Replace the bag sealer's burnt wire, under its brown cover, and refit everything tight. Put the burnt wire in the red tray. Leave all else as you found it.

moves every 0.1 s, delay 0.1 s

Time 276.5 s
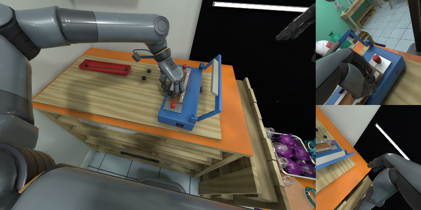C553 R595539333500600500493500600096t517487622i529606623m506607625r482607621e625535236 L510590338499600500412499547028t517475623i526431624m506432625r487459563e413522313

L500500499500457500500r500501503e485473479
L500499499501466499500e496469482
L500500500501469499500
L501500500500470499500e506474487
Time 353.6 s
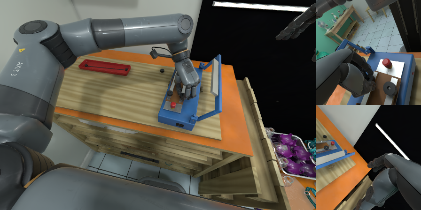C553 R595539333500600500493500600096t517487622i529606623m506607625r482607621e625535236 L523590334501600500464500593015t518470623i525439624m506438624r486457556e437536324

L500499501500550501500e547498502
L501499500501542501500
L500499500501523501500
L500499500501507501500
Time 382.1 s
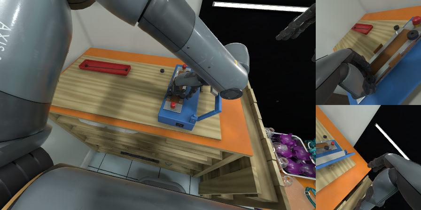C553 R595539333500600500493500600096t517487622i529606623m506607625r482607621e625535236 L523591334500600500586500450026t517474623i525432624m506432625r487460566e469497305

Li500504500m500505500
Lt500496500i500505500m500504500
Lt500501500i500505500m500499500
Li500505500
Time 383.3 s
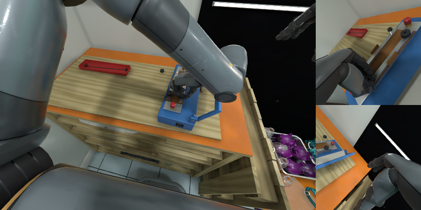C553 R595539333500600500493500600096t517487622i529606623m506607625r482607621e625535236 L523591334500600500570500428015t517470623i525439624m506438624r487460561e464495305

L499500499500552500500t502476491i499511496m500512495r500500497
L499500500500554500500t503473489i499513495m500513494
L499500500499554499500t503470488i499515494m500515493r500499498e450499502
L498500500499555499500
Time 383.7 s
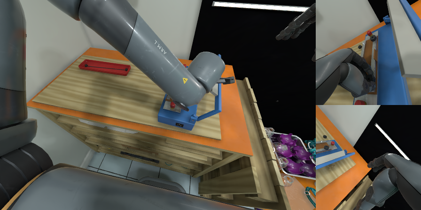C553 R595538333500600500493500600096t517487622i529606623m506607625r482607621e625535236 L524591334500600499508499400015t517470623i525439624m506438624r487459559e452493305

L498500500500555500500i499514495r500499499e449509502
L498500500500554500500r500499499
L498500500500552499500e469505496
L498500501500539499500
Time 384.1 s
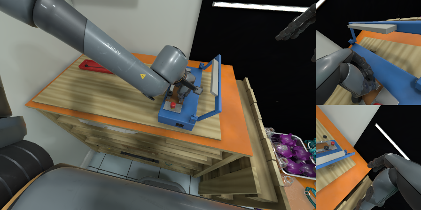C553 R595539333500600500493500600096t517487622i529606623m506607625r482607621e625536235 L524591333500600499425499434015t517469623i525439624m506438624r487458557e428496304

L498500501500525500500
L499500501499520500500
L499501500499519500500e527476484
L500500502501518499500
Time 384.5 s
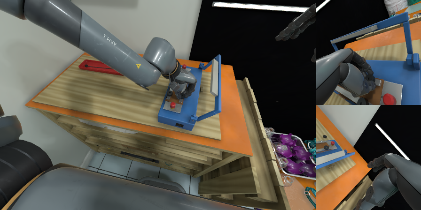C553 R595539333500600500493500600096t517487622i529606623m506607625r482607621e625535235 L523591333500600499408499460015t517469623i525439624m506437624r487458557e430492302

L501498502501517499500e536479482
L502498501500514500500e510499499
L499500502499511501500e492510510
L498500502499509500500
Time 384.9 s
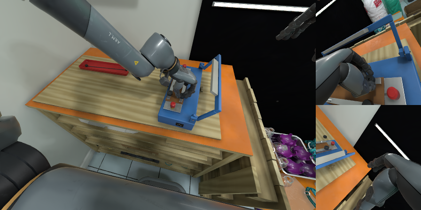C553 R595538333500600500493500600096t517487622i529606623m506607625r482607621e625535236 L524591333500600499401500485015t517470623i525439624m506438624r487458557e440486298

L498500501500508500500
L499500501501508500500e500504504
L499500502500509500500
L499500502500509500500
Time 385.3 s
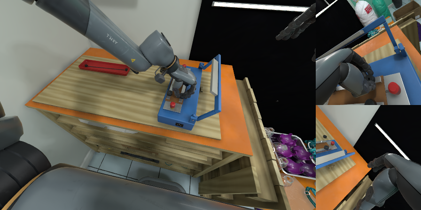C553 R595538333500600500493500600096t517487622i529606623m506607625r482607621e625535236 L523591333500600499400500498015t517469623i525439624m506438625r487458557e440488300

L499500501500509500500
L499500501500509500500
L499500501500509500500e502504505
L499500501500509500500e500505506
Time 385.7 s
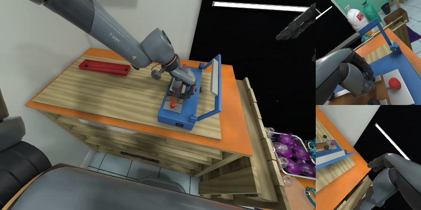C553 R595539333500600500493500600096t517487622i529606623m506607625r482607621e625536236 L523591333500600499401500510014t517469623i525439624m506438624r487458557e441488301

L500500501500519500500e500513513
L501500501500537500500e500528525
L500500501500547500500e503538531
L500500501500547500500t501471488e507540529
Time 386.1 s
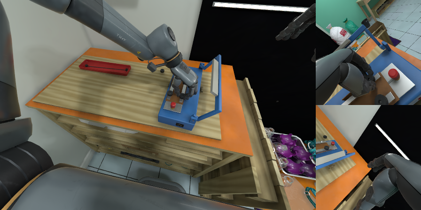C553 R595539333500600500493500600096t517487622i529606623m506607625r482607621e625535235 L523591333500600499418501557014t518469623i525439624m506438624r487458557e441499310

L500500501500534501500e508531520
L500500501500515501500
L500500501500504500500
hold
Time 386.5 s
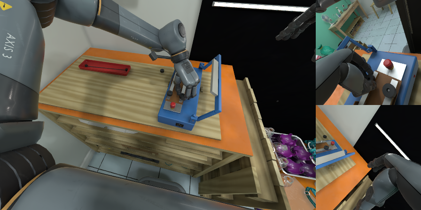C553 R595539333500600500493500600096t517487622i529606623m506607625r482607621e625535236 L523591334500600499439500579014t519469623i525438625m506438624r487458557e443507315

hold
Lt499485495i499508497m500507497
Lt499500500i500501500m500501500
Lt500501500i500499500m500499500
Lt499502500i500499500m500499500
Lt499502500i500499500m500498500
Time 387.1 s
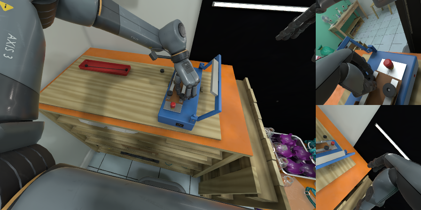C553 R595539333500600500493500600096t517487622i529606623m506607625r482607621e625536236 L523591334500600499439500579018t520471624i525436625m506437625r487458557e443507315

Lt499502500i500498500m500497500
Lt498508500i501492500m500491500r500501504
Lt498507500i501491500r500501505
Lt498505500i501495500m500495500r500501505
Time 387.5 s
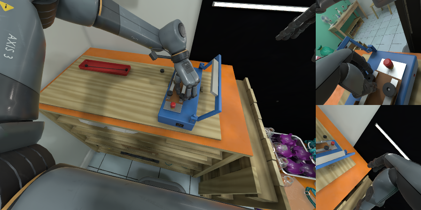C553 R595539333500600500493500600096t517487622i529606623m506607625r482607621e625535236 L523591334500600499439500579029t518476624i526431625m506431625r487458559e443507315

Lt499501500r500501505
Lr500501505
hold
L500495499
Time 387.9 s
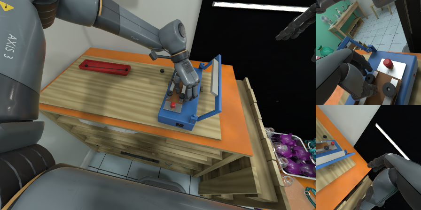C553 R595539333500600500493500600096t517487622i529606623m506607625r482607621e625535236 L523591334500600499439500579035t517479624i526427625m506428625r487460565e443507315

L500487500
L498483505500496500500
L495485515500489500500e487501499
L492488528500481500500e483505501
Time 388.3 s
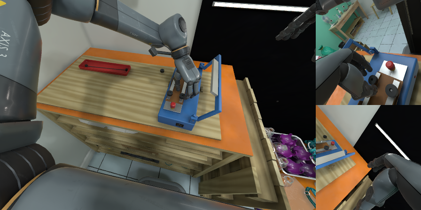C553 R595539333500600500493500600096t517487622i529606623m506607625r482607621e625536236 L522585336500600499436500576035t517479624i526427625m506428625r487460566e440506314

L489490541500474500500e483504500
L487492549500468500500e482506501
L486494553500466500500e484508501
L485497553500465500500e486510502
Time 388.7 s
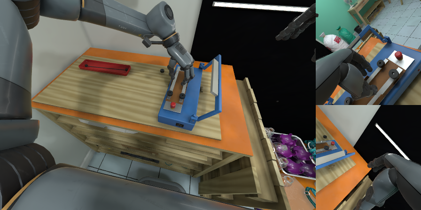C553 R595539333500600500493500600096t517487622i529606623m506607625r482607621e625536235 L518582354500600499410500543035t517478624i526427625m506428625r487460566e433509315

L485500553501465500500
L485504554501465500500
L486507553501466500500e499511505
L487513553501465500500e501517508
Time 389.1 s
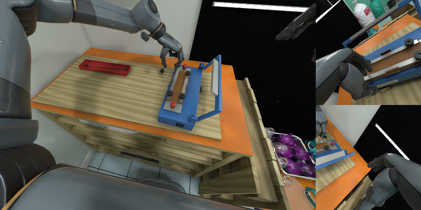C553 R595539333500600500493500600096t517487622i529606623m506607625r482607621e625535236 L512582375500600499400500499035t517478624i526427625m506428625r487460566e432511315

L487520550501466500500e507515508
L489528544501469500500e510516508
L491536535501472500500e512518509
L494537523501478500500e511515507
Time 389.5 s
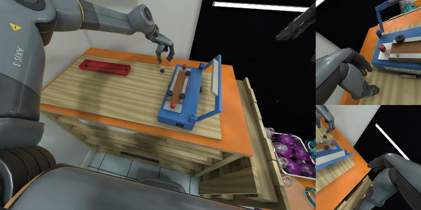C553 R595539333500600500493500600096t517487622i529606623m506607625r482607621e625535236 L506590397500600498414499450035t517478624i526427625m506428625r487460566e434519319

L498530511501486500500e509509504
L500520503501493500500
L500509500
hold
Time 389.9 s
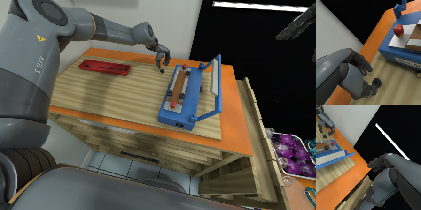C553 R595539333500600500493500600096t517487622i529606623m506607625r482607621e625535236 L504603403501600499428500430034t517478624i526427625m506428625r487460566e438524321

hold
L501506499
L500511499
L500513499
